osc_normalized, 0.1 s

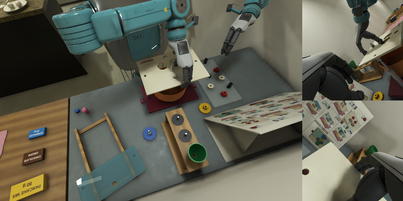R 479 -25 182, -4 -7 -100, 96 -27 -2, 85, tips 15 -3 124, 21 97 125, 4 96 126. L 494 187 203, 21 -45 -86, -36 78 -50, 27, tips 15 -26 124, 21 -68 125, 4 -68 125. Base. Camera 737 -277 603, -46 20 -87, 52 85 -8

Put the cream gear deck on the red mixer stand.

[-0.005, -0.004, -0.024, -0.017, 0.001, 0.000, -0.46, 0.000, 0.000, 0.000, 0.000, 0.000, 0.000, 0.000, 0.000, 0.000, 0.000, 0.000, 0.000, 0.000, 0.000, 0.000, 0.43, 0.000, 0.000, 0.000, 0.000, 0.000, 0.000, 0.000, 0.000, 0.000, 0.000, 0.000, 0.000]
